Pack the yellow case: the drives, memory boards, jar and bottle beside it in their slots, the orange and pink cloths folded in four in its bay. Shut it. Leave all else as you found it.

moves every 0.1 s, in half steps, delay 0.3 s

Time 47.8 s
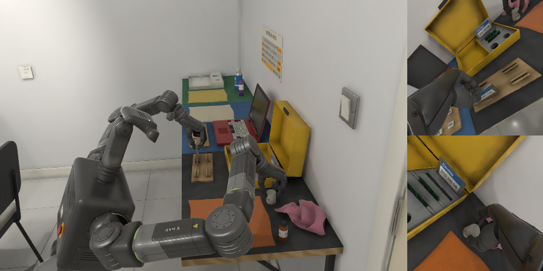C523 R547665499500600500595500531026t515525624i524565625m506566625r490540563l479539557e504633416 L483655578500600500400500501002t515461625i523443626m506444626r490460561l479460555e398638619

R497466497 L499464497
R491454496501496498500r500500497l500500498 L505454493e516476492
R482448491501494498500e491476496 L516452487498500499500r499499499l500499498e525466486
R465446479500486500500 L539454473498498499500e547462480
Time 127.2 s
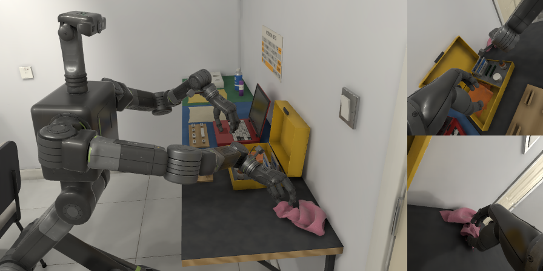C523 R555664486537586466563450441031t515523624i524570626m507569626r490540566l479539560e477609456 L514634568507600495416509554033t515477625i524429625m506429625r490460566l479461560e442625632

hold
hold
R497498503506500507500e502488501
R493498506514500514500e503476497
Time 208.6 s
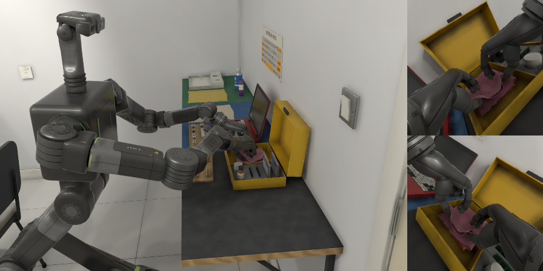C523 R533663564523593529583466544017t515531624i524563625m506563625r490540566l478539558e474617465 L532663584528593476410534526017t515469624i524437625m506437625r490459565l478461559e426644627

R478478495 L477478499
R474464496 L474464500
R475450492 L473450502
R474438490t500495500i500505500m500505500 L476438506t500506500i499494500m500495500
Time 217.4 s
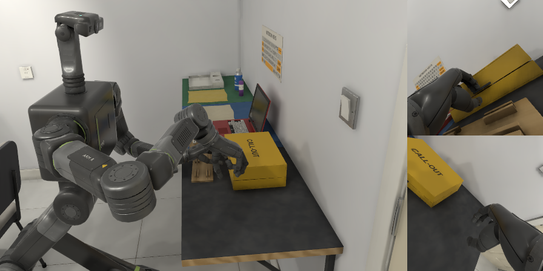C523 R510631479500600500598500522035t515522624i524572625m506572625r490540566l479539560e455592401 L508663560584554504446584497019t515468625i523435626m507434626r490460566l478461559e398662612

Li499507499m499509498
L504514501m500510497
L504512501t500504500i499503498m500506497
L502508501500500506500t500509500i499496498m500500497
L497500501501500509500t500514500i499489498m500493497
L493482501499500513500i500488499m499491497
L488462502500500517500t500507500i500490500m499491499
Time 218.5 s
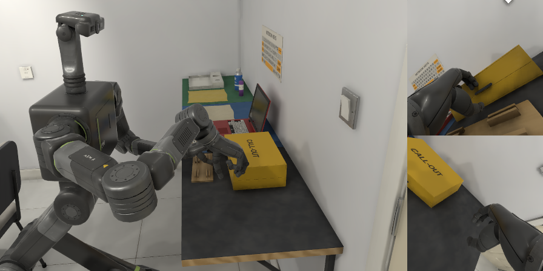C523 R510631479500600500598500522035t515522624i524572625m506572625r490540566l479539560e455592401 L507660560579561504439579497043t515482625i523424624m506425623r490460566l478461559e399661614

L483454504498502559500e611476497
L484458502498502558500e611480480
L484460502498502553500i500501500e606478472
L486462503498500547500
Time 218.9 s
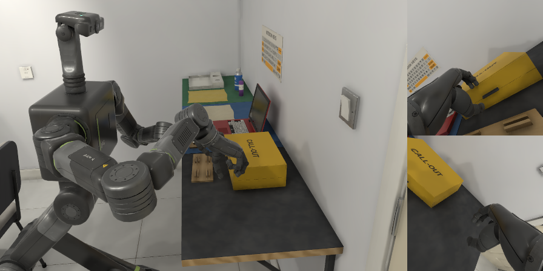C523 R510631479500600500598500522035t515522624i524572625m506572625r490540566l479539560e455592401 L503651561558581503419558495046t515483625i524423625m506423625r490460566l478461559e413657618

L488472502498500536500
L493482501499500523500
L496492500499500513500
L497496501500500504500
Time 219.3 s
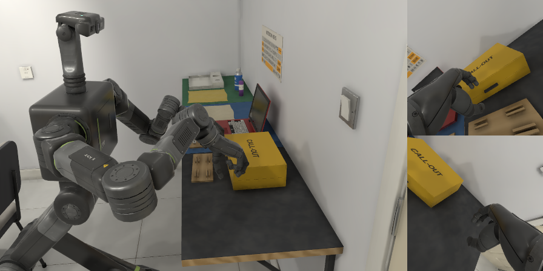C523 R510631479500600500598500522035t515522624i524572625m506572625r490540566l479539560e455592401 L499644562526597501404526495046t515483625i524423625m506423625r490460566l478461559e433652614

L497498501
hold
hold
hold
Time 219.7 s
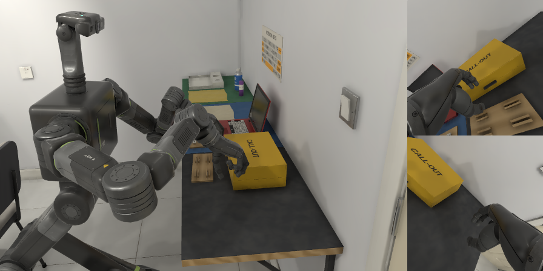C523 R510631479500600500598500522035t515522624i524572625m506572625r490540566l479539560e455592401 L498642562515599501401515495045t515483625i524423625m506423625r490460566l478461559e439651611

hold
hold
hold
hold
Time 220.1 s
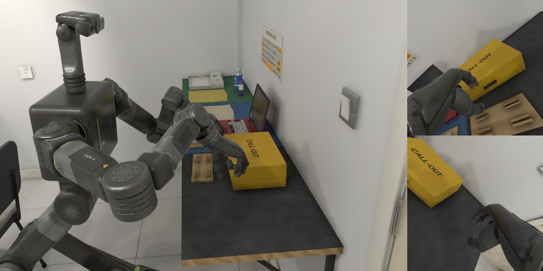C523 R510631479500600500598500522035t515522624i524572625m506572625r490540566l479539560e455592401 L498642562515599501401515495045t515483625i524423625m506423625r490460566l478461559e439651611

hold
hold
hold
hold
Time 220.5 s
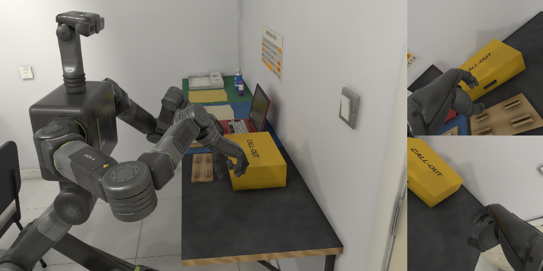C523 R510631479499600500598500522035t515522624i524572625m506572625r490540566l479539560e455592401 L498642562515599501401515495045t515483625i524423625m506423625r490460566l478461559e439651612

done
